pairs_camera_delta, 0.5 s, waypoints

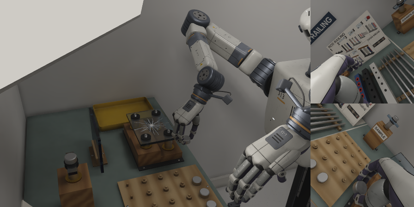R 109 121 1095, -1 86 51, -82 28 -50, 26, tips 15 26 124, 24 66 125, 6 68 125, -10 43 56, -22 42 51. L 208 162 636, 0 87 50, 96 -14 26, 96, tips 15 12 123, 21 -106 124, 4 -106 125, -13 -107 122, -28 -104 102. Base. Camera 1596, 0 -87 -50

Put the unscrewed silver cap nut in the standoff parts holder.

R: position x=+17 y=+96 z=+28 rotation rx=-0.3 ry=+13.6 rz=+7.9 grip=-15 thumb thumb_x=+3 thumb_y=+16 thumb_z=-5 index index_x=-1 index_y=-7 index_z=-2 middle middle_x=+0 middle_y=-9 middle_z=-3 ring ring_x=+0 ring_y=+0 ring_z=+0 little little_x=+1 little_y=-1 little_z=+0 | L: position x=-1 y=+0 z=+1 rotation rx=+0.1 ry=+0.0 rz=+0.0 | base forward=+0 left=+0 turn_left=+0.0
